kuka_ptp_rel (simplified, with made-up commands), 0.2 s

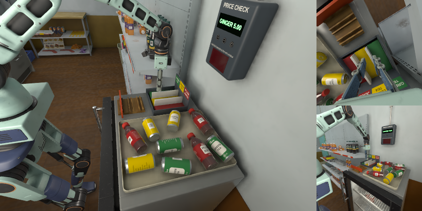R joints -15 47 -2 74 2 59 28, 619 149 99, 0 0 -100, 25 97 0, 26. Torso joints 416. Base. Camera 421 -515 536, 22 74 -64, 97 -25 5

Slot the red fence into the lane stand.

PTP_REL {A1 -3.08, A2 -7.04, A3 -3.49, A4 11.78, A5 2.51, A6 -4.89, A7 13.27}
